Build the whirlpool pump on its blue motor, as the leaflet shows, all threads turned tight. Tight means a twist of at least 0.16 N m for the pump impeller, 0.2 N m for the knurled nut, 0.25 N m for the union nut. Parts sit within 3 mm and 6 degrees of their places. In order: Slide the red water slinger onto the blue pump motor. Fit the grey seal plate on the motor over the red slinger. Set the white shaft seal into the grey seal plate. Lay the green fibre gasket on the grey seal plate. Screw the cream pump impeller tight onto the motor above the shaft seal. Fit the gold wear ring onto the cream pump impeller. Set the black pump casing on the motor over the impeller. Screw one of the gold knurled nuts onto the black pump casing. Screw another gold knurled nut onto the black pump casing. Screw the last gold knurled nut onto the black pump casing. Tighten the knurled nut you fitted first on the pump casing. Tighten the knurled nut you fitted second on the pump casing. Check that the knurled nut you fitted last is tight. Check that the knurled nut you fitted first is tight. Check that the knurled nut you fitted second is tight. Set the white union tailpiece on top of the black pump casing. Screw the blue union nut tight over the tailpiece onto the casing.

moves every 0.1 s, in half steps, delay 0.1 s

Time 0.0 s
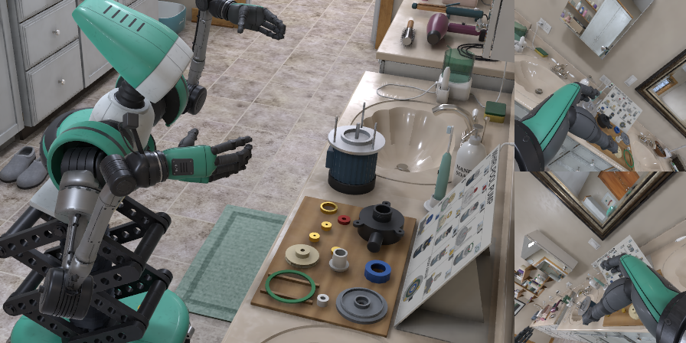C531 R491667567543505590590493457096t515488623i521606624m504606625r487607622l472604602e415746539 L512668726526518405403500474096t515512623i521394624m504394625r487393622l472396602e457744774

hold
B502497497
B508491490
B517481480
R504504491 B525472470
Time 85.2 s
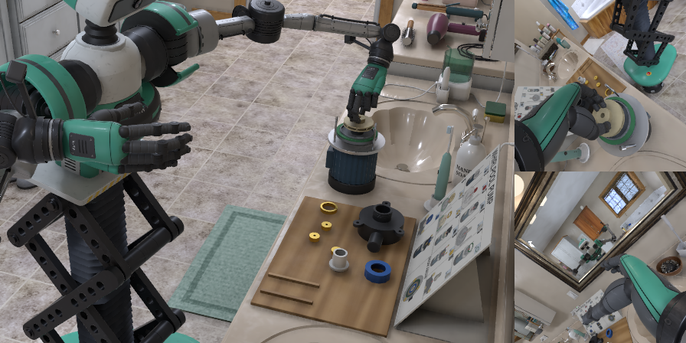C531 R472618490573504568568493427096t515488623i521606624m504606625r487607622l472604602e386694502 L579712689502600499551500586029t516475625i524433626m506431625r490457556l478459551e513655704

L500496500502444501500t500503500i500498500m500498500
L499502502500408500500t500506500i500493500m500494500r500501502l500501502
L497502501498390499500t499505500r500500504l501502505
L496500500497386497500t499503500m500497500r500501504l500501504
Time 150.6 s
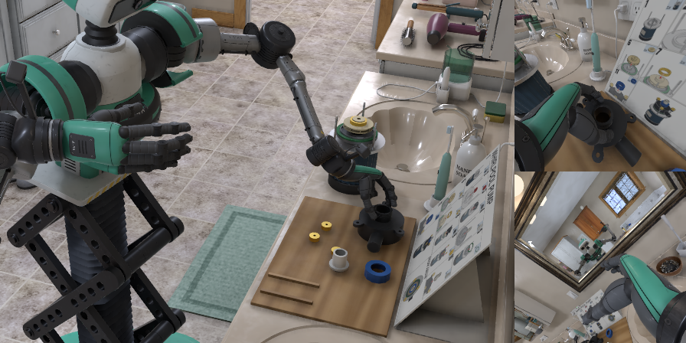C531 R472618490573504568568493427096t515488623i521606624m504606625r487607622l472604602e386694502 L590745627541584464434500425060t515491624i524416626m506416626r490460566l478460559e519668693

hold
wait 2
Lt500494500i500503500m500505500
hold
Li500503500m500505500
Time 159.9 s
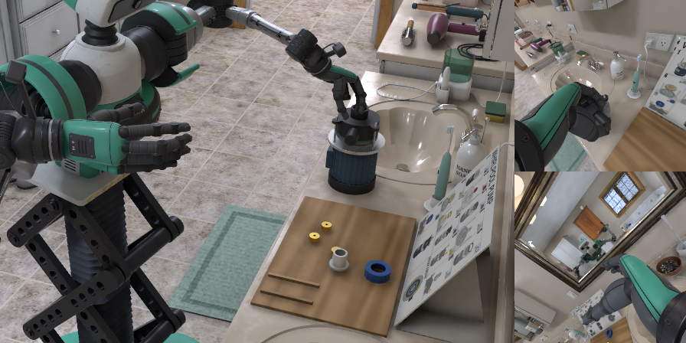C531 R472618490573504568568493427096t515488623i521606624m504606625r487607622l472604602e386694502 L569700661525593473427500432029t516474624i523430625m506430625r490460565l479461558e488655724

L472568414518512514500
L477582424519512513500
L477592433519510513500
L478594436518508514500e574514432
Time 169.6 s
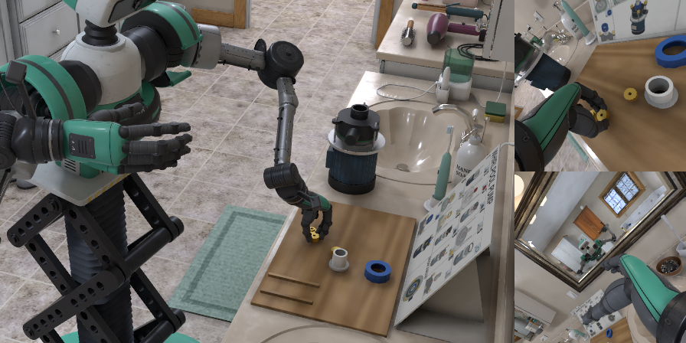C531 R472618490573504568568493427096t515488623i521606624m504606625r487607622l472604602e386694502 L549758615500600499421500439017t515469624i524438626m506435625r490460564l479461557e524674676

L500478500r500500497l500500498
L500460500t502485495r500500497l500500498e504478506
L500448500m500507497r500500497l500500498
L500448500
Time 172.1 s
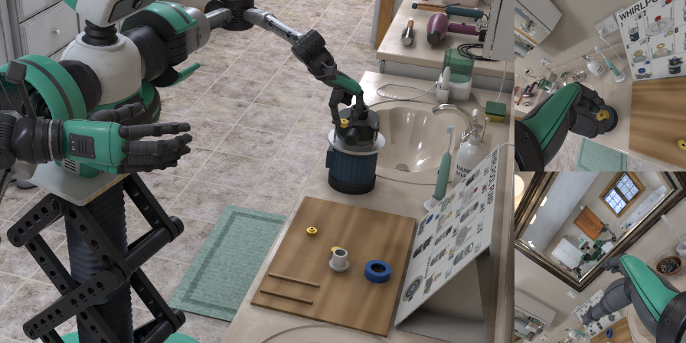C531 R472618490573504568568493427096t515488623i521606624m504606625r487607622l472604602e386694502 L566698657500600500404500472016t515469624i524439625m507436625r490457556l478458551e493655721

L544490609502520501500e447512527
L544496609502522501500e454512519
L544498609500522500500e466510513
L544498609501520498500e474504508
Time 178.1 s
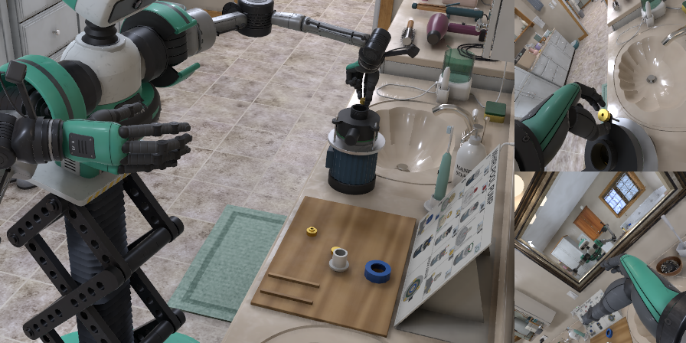C531 R472618490573504568568493427096t515488623i521606624m504606625r487607622l472604602e386694502 L584707706502600499512499401032t515476625i524429625m506430625r490460566l478461559e507654710

L501500498501504503500t500495500i500505500m500505500
L500500500501508503500t500495500i500507500m500506500
L500498500499512502500t500496500i500507500m500506500
L500498500500518500500t500498500i500506500m500501500
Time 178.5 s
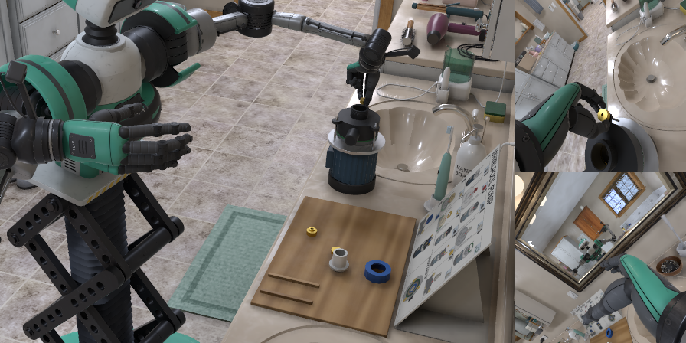C531 R472618490573504568568493427096t515488623i521606624m504606625r487607622l472604602e386694502 L585707705500600500509500400022t515471625i524435626m506434626r490460566l478461559e507654710

L500500500500532500500i500502499m500502499
L500500500500566500500t500490497i499505498m500505497r500500499l501500499
L498500499499596502500t500482494i499508497m500509496r500500497l501500497
L496500500497612501500t501479493i498510497m500510496
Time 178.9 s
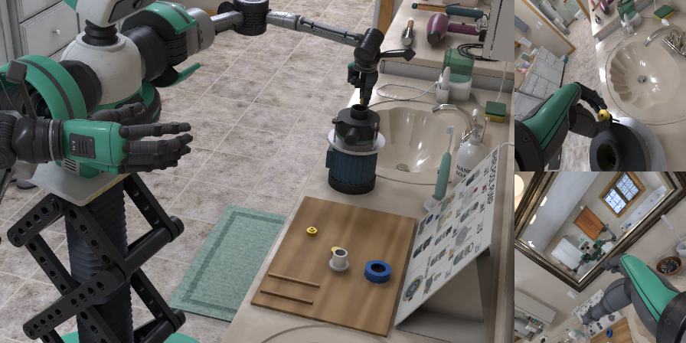C531 R472618490573504568568493427096t515488623i521606624m504606625r487607622l472604602e386694502 L585707705500600500484500401018t516470625i524438626m506436625r490460566l479461559e502655715

L497500501498614499500r500500497
L497500501498614499500m499511496r500500497l501499497e417512544
L497500501498614499500t500480493
L497502501498608499500m499510496r500500497
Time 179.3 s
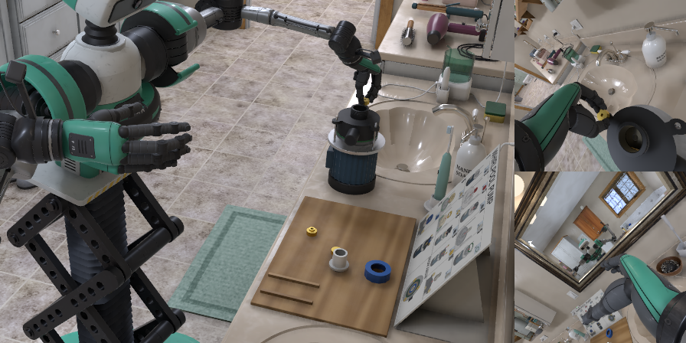C531 R472618490573504568568493427096t515488623i521606624m504606625r487607622l472604602e386694502 L585707705500600500419500442016t517469624i523438626m507437625r490460562l479461556e486656725

L497500501498602499500r500500497l500500498
L499500502497598501500e489508506
L499500502497598501500
L501500503498598499500t499481493r500499498l500499499
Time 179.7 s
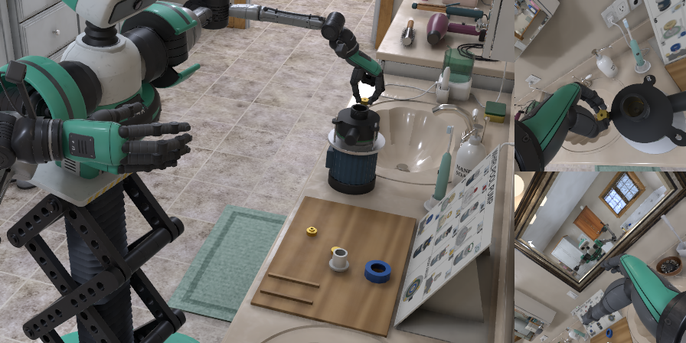C531 R472618490573504568568493427096t515488623i521606624m504606625r487607622l472604602e386694502 L584707705500600501401500512016t516469624i523438626m506437625r491460559l479460553e478657728

L501500503498600499500
L501500503497604501500
L500500504499610502500r499499499l500499499
L502500505499610502500
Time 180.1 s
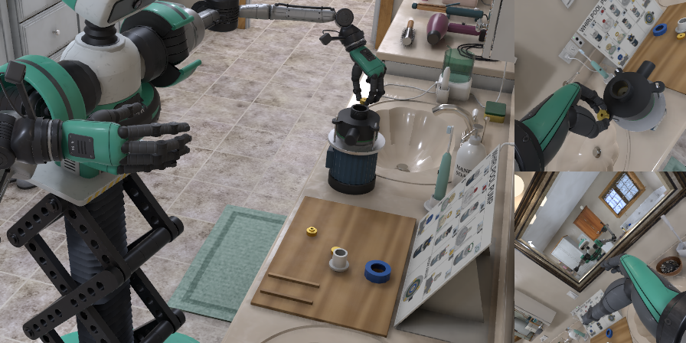C531 R472618490573504568568493427096t515488623i521606624m504606625r487607622l472604602e386694502 L584707706500600500432500573016t516469624i523438626m506437625r491459557l479459552e487657725

L503498503499598502500
L503498503499584502500i499511496r500498499
L501498503499568502500
L502496501499540502500
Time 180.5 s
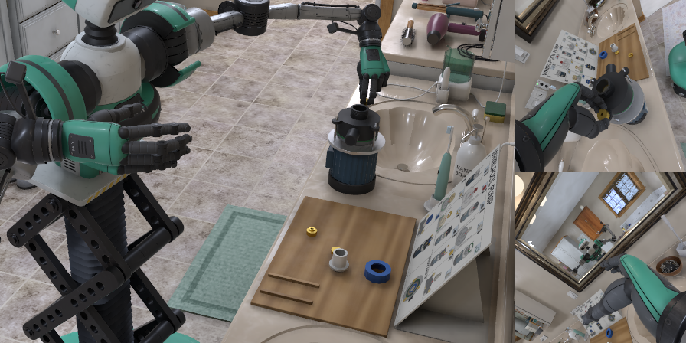C531 R472618489573504568568493427096t515488623i521606624m504606625r487607622l472604602e386694502 L584707706501600500500500600016t517468624i524438626m506436625r490458556l478458551e511654707

hold
L500496500502502501500
Lt498482494
hold
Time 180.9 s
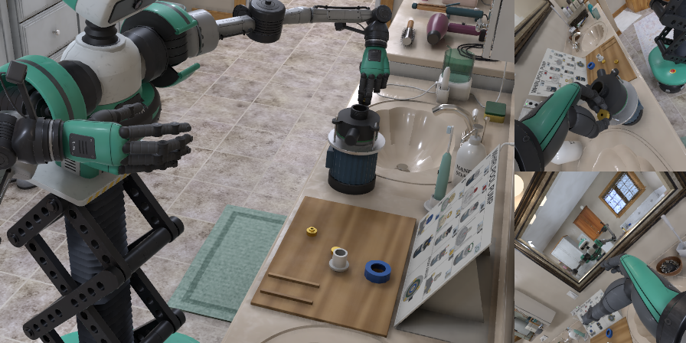C531 R472618490573504568568493427096t515488623i521606624m504606625r487607622l472604602e386694502 L584708706501600500512500599016t516468624i524438625m506436625r490457556l478458551e514655703

L501498503t499488496i499507498m500507497
L502498505500492500500t500497499i500501499m500502499
L503498508500480500500t500501500i500499500m500499500
L501500507500456500500t500501500i500499500m500499500
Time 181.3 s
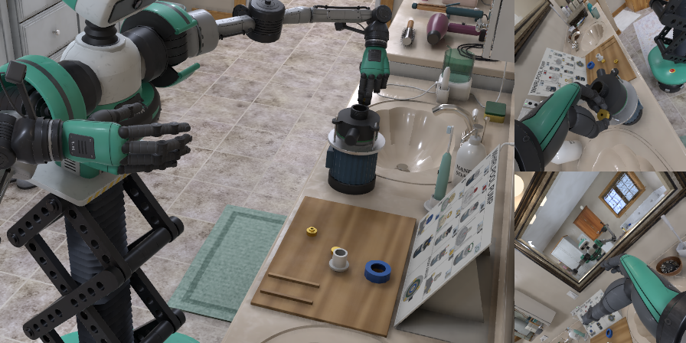C531 R472618489573504568568493427096t515488623i521606624m504606625r487607622l472604602e386694502 L584707706501600500509500600018t516469624i525437625m506435626r490457556l478458551e512654705

L501500503500434500500t500503500i499499500m500499500
L500500500500420500500t500503500i499499500
L499502497500404500500t500506500i499495499m500497499r500501502l500501501
Re500500500 L500500496501390498500t499505500i499495499m500496499r500503503l501503503e393526564
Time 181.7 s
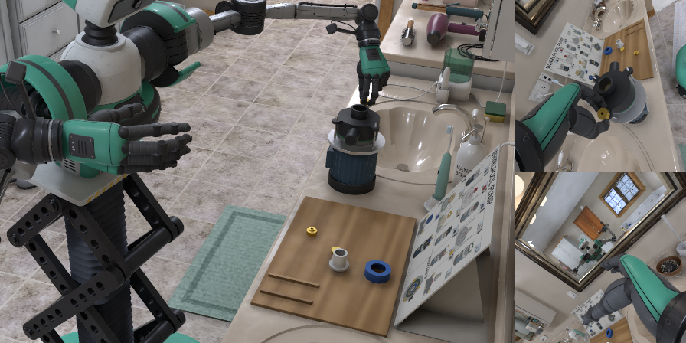C531 R472618490573504568568493427096t515488623i521606624m504606625r487607622l472604602e386694502 L584708707500600501472499596023t516471624i525434626m506432626r490457556l478458551e500655717

L498498495499388497500i499496499m500497499r500502506l500502505
L500496491497396497500i499499500m500499500r500501504
L500498496499400497500m500501500l500500503
L502498496499404497500r500500502e469498515
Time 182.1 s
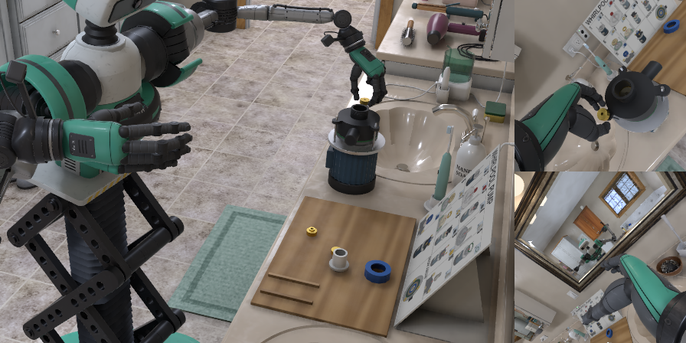C531 R472618490573504568568493427096t515488623i521606624m504606625r487607622l472604602e386694502 L584708706499600501414499551032t515476624i524429625m506429625r490460561l478461556e482658727

L501498498499404497500i500501500r500500502l501500502
L501500498501400498500r500500502
L500500500503396499500r500500502l500500502
L503498499503392499500r500500502l500500502
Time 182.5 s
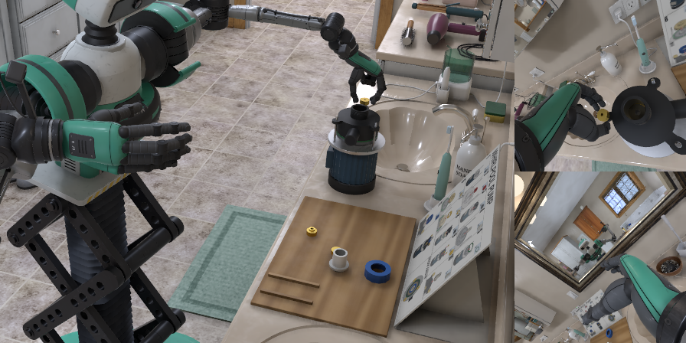C531 R472618490573504568568493427096t515488623i521606624m504606625r487607622l472604602e386694502 L584707706500600499401500486031t515476624i523430625m506430625r490460563l479461558e479657728

L503498499502386501500r500500502
L503500499502382501500
L502500501502380501500
L502500501502380501500
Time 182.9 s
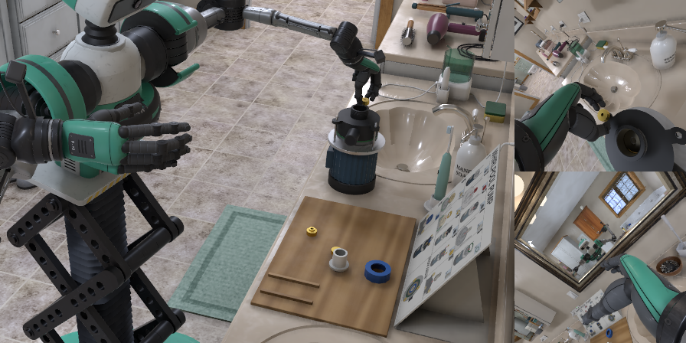C531 R472618490573504568568493427096t515488623i521606624m504606625r487607622l472604602e386694502 L585707705501600499440500420031t515476624i523430625m506430625r490460566l479461560e491655723

L500498500502384501500e589492432
L498498499503422503500
L498494499501466503500
hold
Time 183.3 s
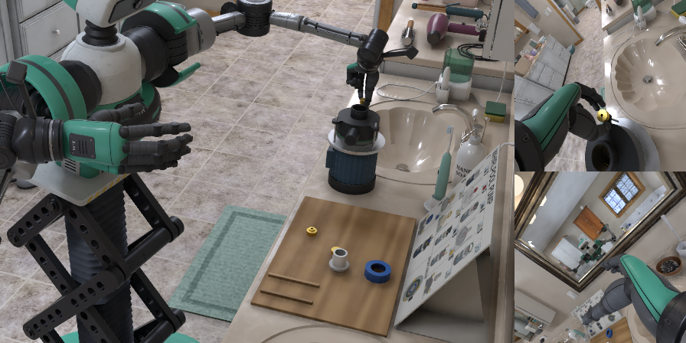C531 R472618490573504568568493427096t515488623i521606624m504606625r487607622l472604602e386694502 L585707705502600500509500400031t515476624i523430625m506430625r490460566l479461560e507654711

hold
L500500500
hold
Lt500496500i500504500m500504500
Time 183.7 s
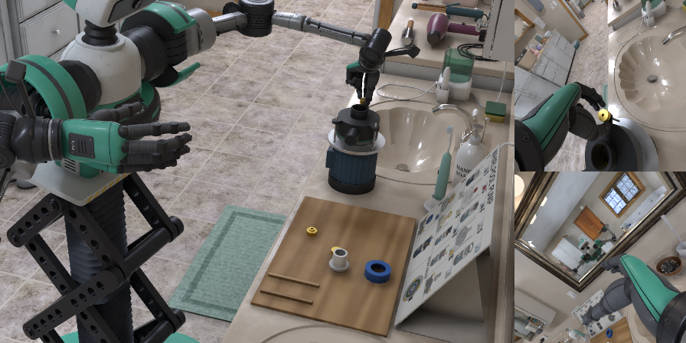C531 R472618490573504568568493427096t515488623i521606624m504606625r487607622l472604602e386694502 L585707705501600500512499401031t515476624i523430625m506430625r490460566l479461560e508654710

L500500500500502500500
L499498502500506500500i500504500m500504500
L499498502500508500500t500497500i500504500m500504500
L500500500500512500500t499497500i500504500m500504500
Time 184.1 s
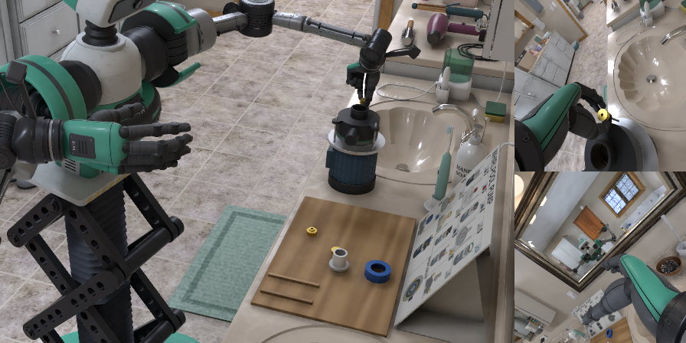C531 R472618490573504568568493427096t515488623i521606624m504606625r487607622l472604602e386694502 L585707705500600500510500401024t516472624i523434625m506434625r490460566l479461560e507654710

L498500499500520500500i500504500m500504500
L498500499500542500500t500502500i500504500m500499500
L500500500499576502500t500495499i500502499m500502499l500500499
L498502499499602502500t500487496i499505498m500506497r500500497l501500497
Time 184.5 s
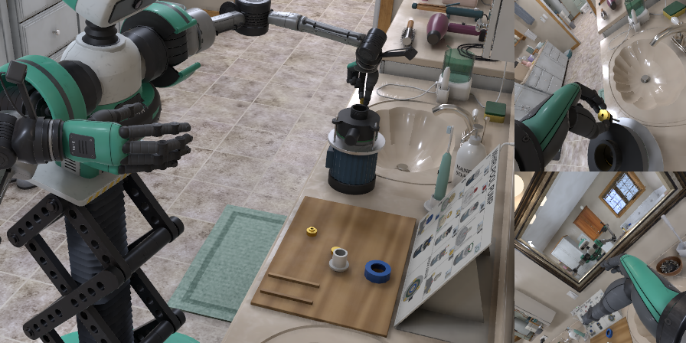C531 R472618490573504568568493427096t515488623i521606624m504606625r487607622l472604602e386694502 L585707706500600500494500400020t516472624i524437626m506436625r490460566l479461560e504654713

L498500499500614500500t501479494i499508497m500510497
L497500501498616499500t501481494r500500497
L497500501498616499500i499509497r500500497l501500497e418512543
L497500501498612499500m499510496
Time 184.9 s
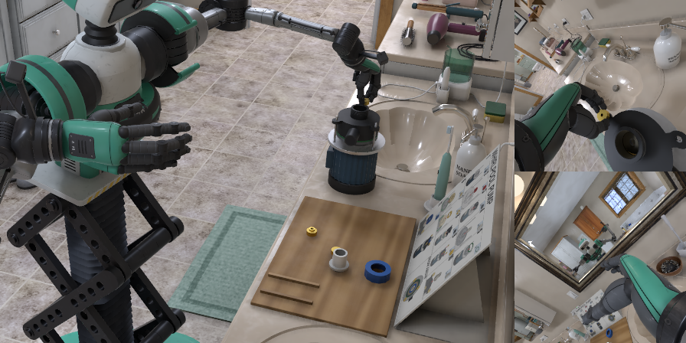C531 R472618490573504568568493427096t515488623i521606624m504606625r487607622l472604602e386694502 L585707705500600500421500439017t516469624i524438625m507437625r490460563l479461557e485656726

L497500501498606499500r500500497
L499500502497602501500r500500497l500500498
L499500502497598501500e494508504
L499500502498596499500
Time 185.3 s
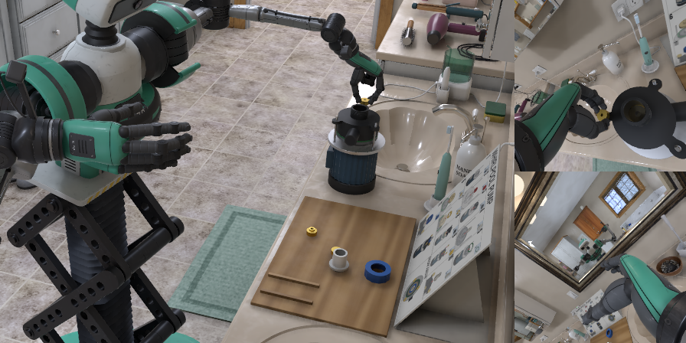C531 R472618490573504568568493427096t515488623i521606624m504606625r487607622l472604602e386694502 L584707706499600501400499500017t516469624i524438625m506437625r491460560l479461554e479657728

L499500502498598499500t500482494r499499498l500499498
L501500503497602501500
L501500503497606501500
L500500504499610502500r500499499l500499499
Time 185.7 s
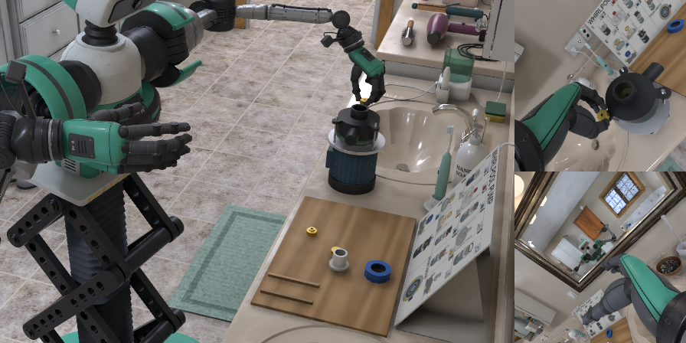C531 R472618490573504568568493427096t515488623i521606624m504606625r487607622l472604602e386694502 L584707706500600501423500564017t516469624i524438625m506437625r490459557l479460552e484658726

L500500504499606502500
L501498503499592502500
L503498503499580502500t499483494r500498499l500499500
L501498503499562502500
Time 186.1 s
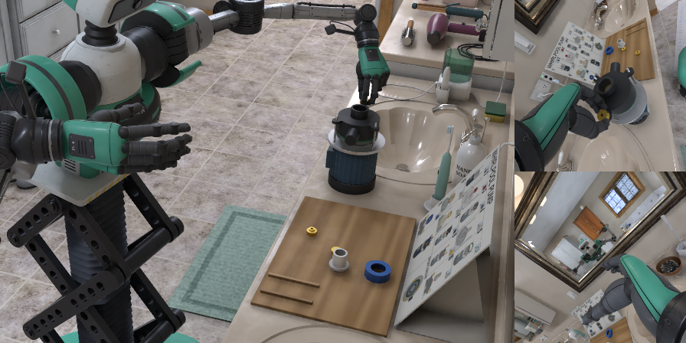C531 R472618489573504568568493427096t515488623i521606624m504606625r487607622l472604602e386694502 L584707706501600500484500599017t516469624i524438625m506437625r490458556l478459551e503654714

L502498501499534502500
hold
hold
hold
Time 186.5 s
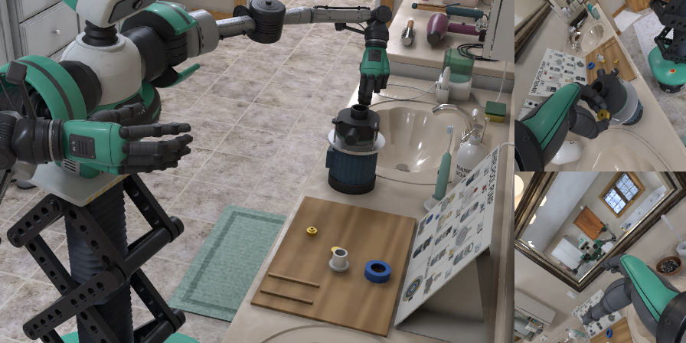C531 R472618489573504568568493427096t515488623i521606624m504606625r487607622l472604602e386694502 L584708706500600499512501599017t516469624i524437625m506436625r490457556l478458551e514655703

L500498504502494501500t499491498i499505499m500506498
L503498508502484501500t500499500i500501500m500501500
L503500508500460500500t500501500i500499500m500499500e455490552
L500502504500438500500t500502500i500499500m500499500
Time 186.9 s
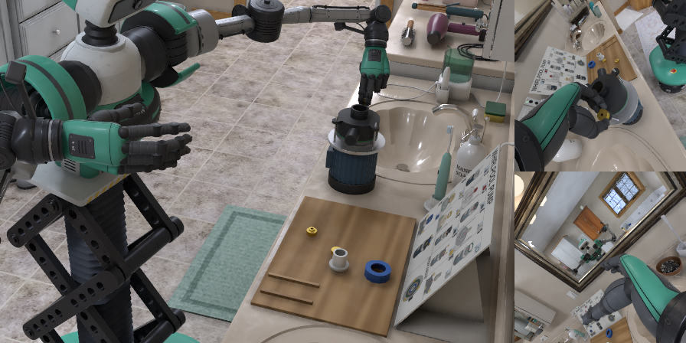C531 R472618489573504568568493427096t515488623i521606624m504606625r487607622l472604602e386694502 L585707706500600500505500600019t516469624i525435626m506434626r490457556l478458551e510654707

L497502501500422500500t500503500i499499499m500499499
L498502499500406500500t500503500i499499499m500499499
L500500496501392498500t500504500i500497499m500498499e390532565
L501498494499390497500i500498500
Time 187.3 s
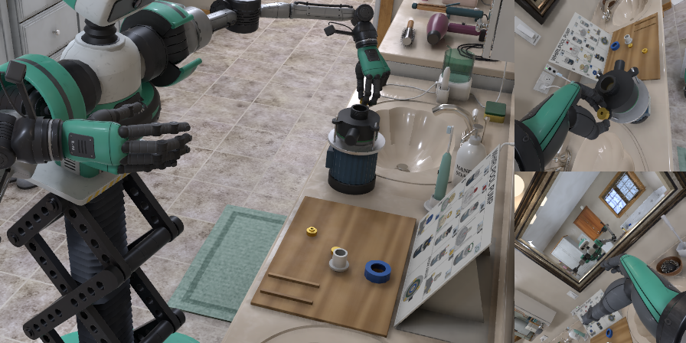C531 R472618490573504568568493427096t515488623i521606624m504606625r487607622l472604602e386694502 L584708707499600501459499591024t517472624i525433625m506432625r490457556l478458551e496655719

L501496494500394496500
L500496496499400497500t499501500r500501502l500500502
L500498496499404497500t499501500i499500500r500502506l500501504
L501500498499404497500i499499500r500502504e483494508
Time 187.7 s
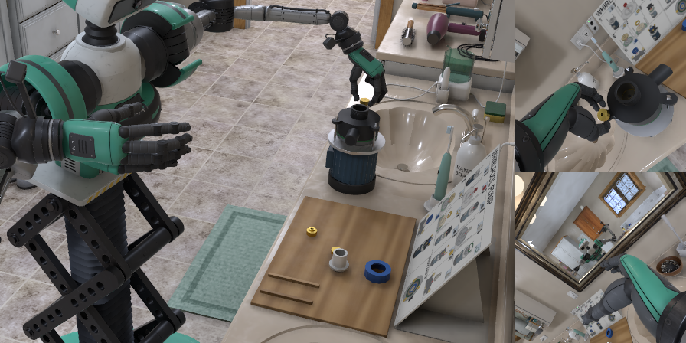C531 R472618490573504568568493427096t515488623i521606624m504606625r487607622l472604602e386694502 L584707706499600500405499531029t516474624i525431625m506430625r490457557l478458552e479658728

L501498498501402498500t499501500r500503504l501502505
L503498499501398498500r500502504
L503500499503392499500
L502500501502386501500l500500502
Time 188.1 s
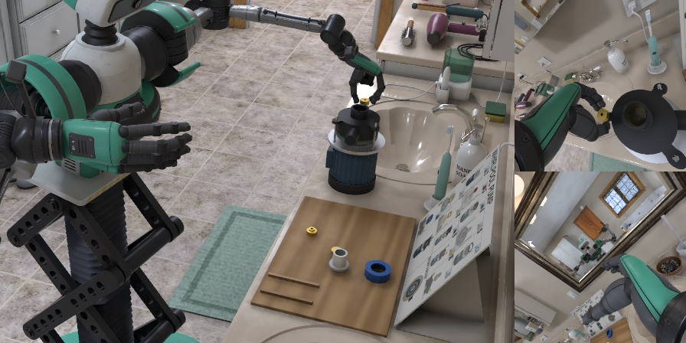C531 R472618490573504568568493427096t515488623i521606624m504606625r487607622l472604602e386694502 L584707706500600499404500472030t515475624i524430625m506430625r490461562l478460557e480657728

L502498501502382501500r500500502
L502498501502380501500r500499501
L500500500502380501500r500499501
L500500500501382503500r500499501l501501501
